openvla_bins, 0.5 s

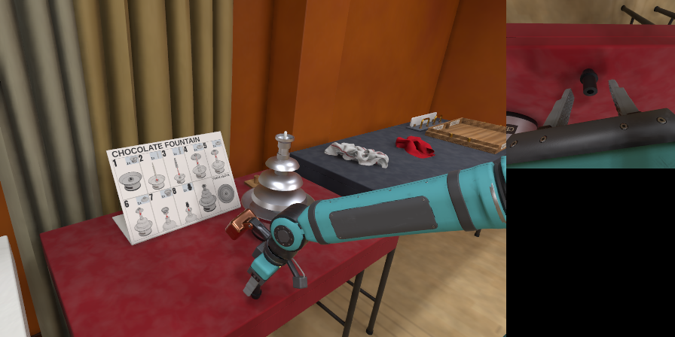R 9 290 822, -36 74 57, -60 29 -74, 58. Camera 637, 5 -92 -40

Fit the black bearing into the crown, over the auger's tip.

128 128 128 128 128 128 0
